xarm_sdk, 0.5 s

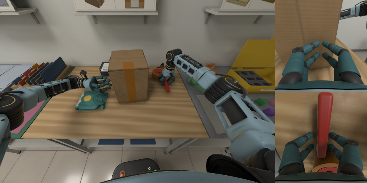R 613 -298 25, 4 0 -100, 2 100 0, 40, tips 19 -28 131, 19 28 131, -19 28 132, -19 -28 131. L 541 100 135, -20 -98 0, -98 20 0, 5, tips 19 11 131, 19 -11 131, -19 -11 132, -19 11 131. Base. Head -9 49. Camera 132 -12 513, 65 -10 -75, -15 -99 0
right.set_servo_cartesian([613.2, -297.9, 25.0, -180.0, 2.0, 179.0])
right.set_gripper_position(305)
right.move_thumb(18.6, -28.0, 131.3)
right.move_index(18.6, 28.3, 131.0)
right.move_middle(-18.6, 28.3, 131.6)
right.move_ring(-18.6, -28.4, 131.4)
left.set_servo_cartesian([540.8, 99.7, 134.7, -70.4, -89.8, 148.9])
left.set_gripper_position(40)
left.move_thumb(18.5, 10.6, 130.9)
left.move_index(18.6, -10.9, 131.1)
left.move_middle(-18.6, -10.8, 131.6)
left.move_ring(-18.6, 11.0, 131.5)
base.move(0.0, 0.0, 0.0)
head.move(-8.6, 48.7)

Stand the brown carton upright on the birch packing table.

right.set_servo_cartesian([609.0, -297.3, 62.7, -180.0, 2.0, 179.0])
right.set_gripper_position(303)
right.move_thumb(18.6, -28.7, 131.2)
right.move_index(18.6, 27.9, 131.0)
right.move_middle(-18.6, 28.2, 131.5)
right.move_ring(-18.6, -28.5, 131.4)
left.move_thumb(18.6, 10.6, 130.9)
left.move_index(18.6, -10.6, 131.0)
left.move_middle(-18.6, -11.0, 131.5)
left.move_ring(-18.6, 11.1, 131.3)
base.move(0.1, 0.0, 0.0)
